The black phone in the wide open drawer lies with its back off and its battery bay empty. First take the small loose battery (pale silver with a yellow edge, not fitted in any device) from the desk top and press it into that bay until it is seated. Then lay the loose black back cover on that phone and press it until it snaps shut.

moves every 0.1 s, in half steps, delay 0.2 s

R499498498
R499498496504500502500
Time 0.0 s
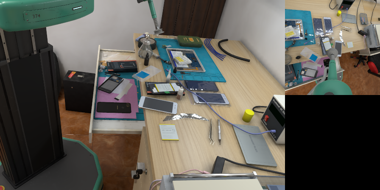C537 R532600481538587470498468405040e468479468

R500498490511500502500
R502498482519500504500
R500496476526500506500
R501494473532502507500
R502496474534502508500
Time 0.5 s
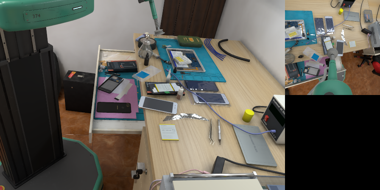C537 R533600478536591479499478402040e467476464

R501496477532500507500
R504494481527500504500
R500496483521502503500
R503494469518504498500
R509486438513512487500
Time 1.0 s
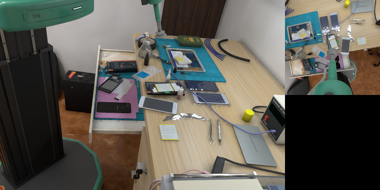C537 R534598472531595505498506400040e468471450

R514480411507520478500
R513480402505524475500
R516482402503524476500
R518482398501522477500
R516482395500524476500
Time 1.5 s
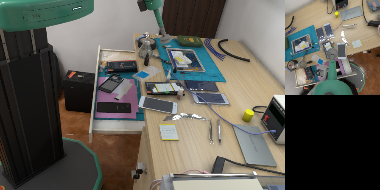C537 R537594453547588508485517403040e464467440

R514482399500524476500
R513482412499522477500
R510486433498516482500
R505492458498512489500
R501496480
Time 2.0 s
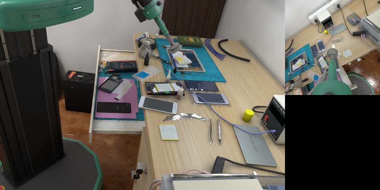C537 R542590427565576497469523408040e463466431

hold
hold
hold
hold
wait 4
R499506498e496510501
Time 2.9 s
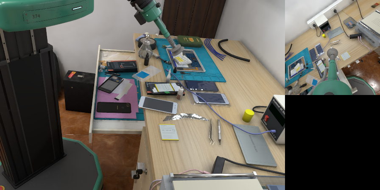C537 R543589423567574494466523409040e463467430

R499516498e497518499
R498524497e498526501
R499532498e500534500
R497542499e498544501
R497548499e503550501
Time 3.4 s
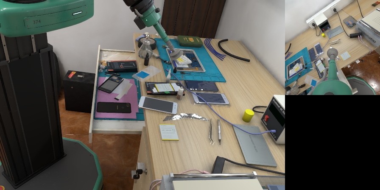C537 R543594423567574494466523409040e463470430

R499554498e512552499
R499552498e510550500
R499542498e501544502
R497538499e498542501
R497540499e500544500
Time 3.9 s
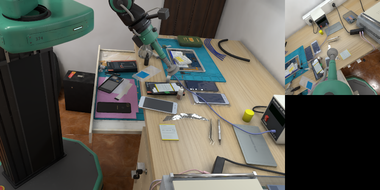C537 R543608423567574494466523409040e464484430

R499542498e501544502
R499542498e501544502
R499542498e503544501
R499538498e500542500
R499538498e498542501
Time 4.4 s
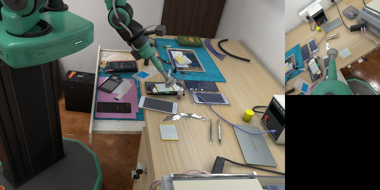C537 R543620423567574494466523409040e464496430

R497542499e503544501
R497540499e501542502
R499538498e498540501
R499540498e500542500
R499540498e500542500
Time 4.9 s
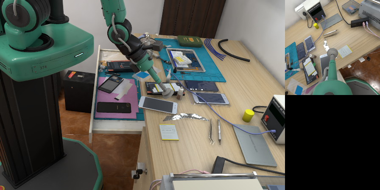C537 R543631423567574494466523409040e464507430

R497542499e501544502
R497540499e500542500
R499540498e501542502
R499536498e498540501
R499530498e491536501
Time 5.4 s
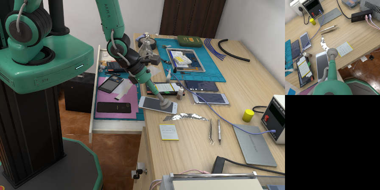C537 R543643423567574494466523409040e464519430

R499518498e489526502
R497508499e496514501
hold
hold
R499502498
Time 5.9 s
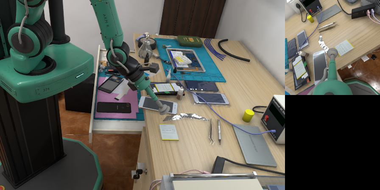C537 R543649423567574494466523409040e462527430

hold
hold
R501502494501502504500
R502506489503504512500
R505508482505508521500
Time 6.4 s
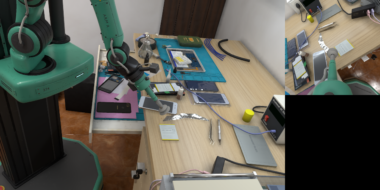C537 R543649423567574494466523409040e462527430

R506508477506510527500
R506510474507512532500
R507510471507512532500
R505510472509512530500
R504512471510512532500
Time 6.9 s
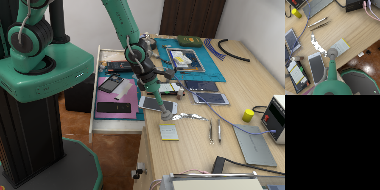C537 R545652417547588493454519413040e465527428

R505512472508514533500
R506512474507514532500
R504516481506512530500
R502522484507512529500
R500522490505510525500
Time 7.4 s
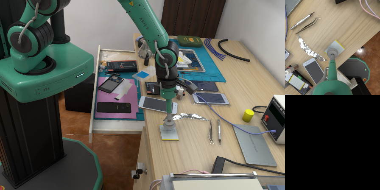C537 R547655410518598497439509421040e475534424

R498522497503508519500
R497522499502504511500
R496520501
R497514499
R498510501
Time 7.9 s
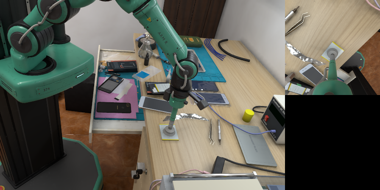C537 R548662409500600500433500426040e486544421

hold
hold
R497502499500500500460
hold
hold
hold
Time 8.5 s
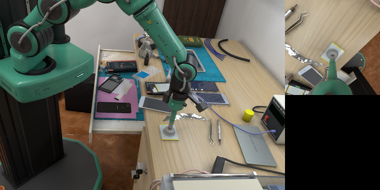C537 R548664409500600500433500426040e487545421

hold
hold
hold
hold
R502500499
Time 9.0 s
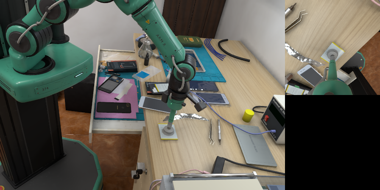C537 R547664409500600500433500426000e487545421

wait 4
R503502498
hold
hold
hold
R500484500501502497500
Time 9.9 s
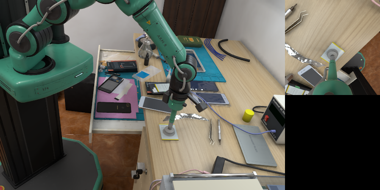C537 R547664409500600500433500426000e487546421

R498466504499502491500
R490444517498504482500
R481432532496506476500
R477434545498508472500
R477450547500508476500
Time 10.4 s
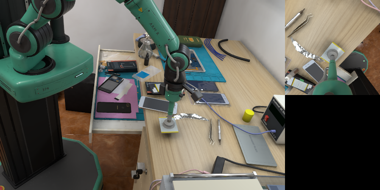C537 R546654412510599499431506428000e481539422

R486474529500504486500
hold
R504502499
hold
hold
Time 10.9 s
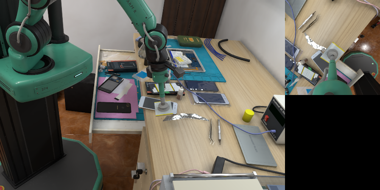C537 R541645420525597497430516430000e466527428

hold
hold
R504500499
hold
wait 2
R485492532504504488500
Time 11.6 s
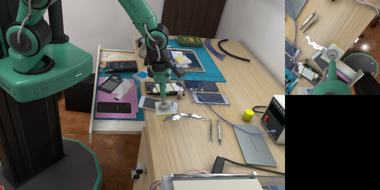C537 R542645420525597497430516430000e466527428

R469484565505506475500
R461488585507506468500
R462496586511506471500
R474500558511504480500
R489502534508500490500
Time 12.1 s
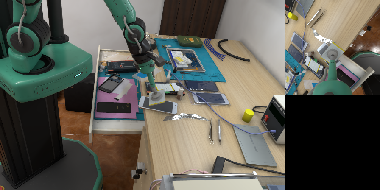C537 R534643434543590500432532434000e455522433

R496502522507500496500
R496500519507500496500
R494500516505500494500
R494502516505500494500
R494502516507500496500
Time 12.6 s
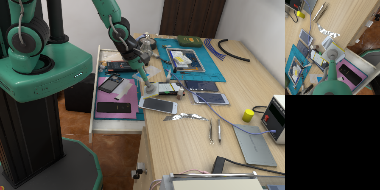C537 R530643442552586504434543438000e449521435

R495502513504500495500
R495502513504500495500
R489502529509500492500
R473500560519500485500
R459500581524500486500
